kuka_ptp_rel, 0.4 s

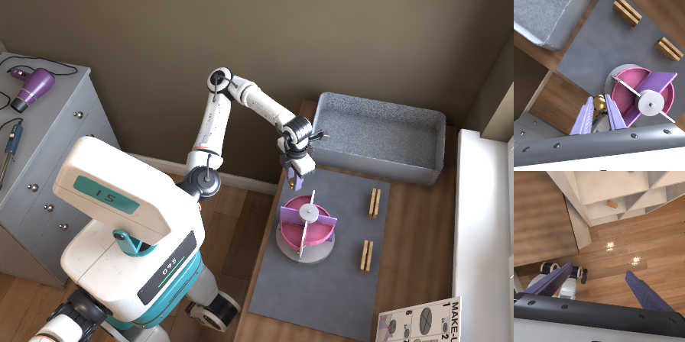R joints -24 131 36 99 -53 89 -151, 419 -335 237, 0 0 -100, 0 -100 0, 128. L joints 59 121 -41 127 -65 98 80, 223 460 181, 0 1 -100, 91 -41 0, 27. Torso joints 278. Base. Camera 612 -233 1418, -34 44 -83, 81 58 -2

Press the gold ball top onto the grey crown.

R: PTP_REL {A1 0.08, A2 -0.02, A3 0.00, A4 0.06, A5 0.01, A6 0.03, A7 0.04}
L: PTP_REL {A1 -29.43, A2 -6.09, A3 33.82, A4 -6.68, A5 5.15, A6 1.97, A7 10.08}
L: GRIP(0.0)
